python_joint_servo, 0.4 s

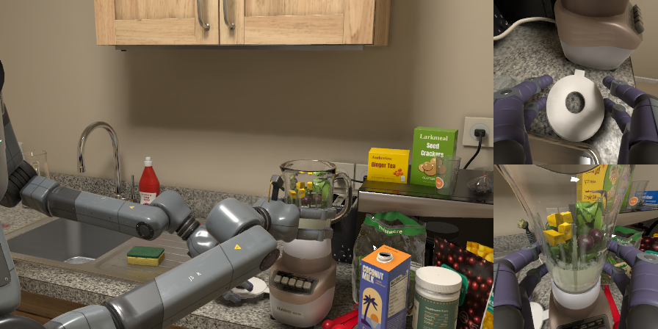R joints 4 21 -16 101 -134 22 -115, 734 -44 230, 86 46 -20, 47 -88 0, 101, tips 22 -61 176, 22 59 176, -22 56 176, -22 -57 176. L joints 4 37 -42 108 17 -36 105, 637 74 39, 63 -44 -64, -58 -81 -1, 86, tips 22 56 177, 22 -50 177, -22 -61 176, -22 60 176. Torso joints 852. Camera 191 -967 594, 38 90 -22, 92 -39 0
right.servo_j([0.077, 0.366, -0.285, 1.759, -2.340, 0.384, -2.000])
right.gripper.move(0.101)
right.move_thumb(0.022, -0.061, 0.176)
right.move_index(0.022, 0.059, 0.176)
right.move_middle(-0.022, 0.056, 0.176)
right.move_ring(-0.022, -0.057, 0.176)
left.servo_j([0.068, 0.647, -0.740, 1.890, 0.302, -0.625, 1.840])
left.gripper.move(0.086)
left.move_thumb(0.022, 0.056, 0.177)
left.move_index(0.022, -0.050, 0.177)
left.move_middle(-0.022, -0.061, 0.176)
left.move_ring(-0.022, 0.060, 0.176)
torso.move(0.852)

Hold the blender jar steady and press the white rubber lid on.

right.servo_j([0.079, 0.369, -0.288, 1.756, -2.335, 0.380, -2.002])
right.gripper.move(0.086)
right.move_thumb(0.022, -0.051, 0.176)
right.move_index(0.022, 0.039, 0.175)
right.move_middle(-0.022, 0.039, 0.175)
right.move_ring(-0.022, -0.039, 0.175)
left.servo_j([0.071, 0.662, -0.729, 1.932, 0.313, -0.659, 1.845])
left.gripper.move(0.103)
left.move_thumb(0.022, 0.061, 0.176)
left.move_index(0.022, -0.061, 0.176)
left.move_middle(-0.022, -0.060, 0.176)
left.move_ring(-0.022, 0.061, 0.175)
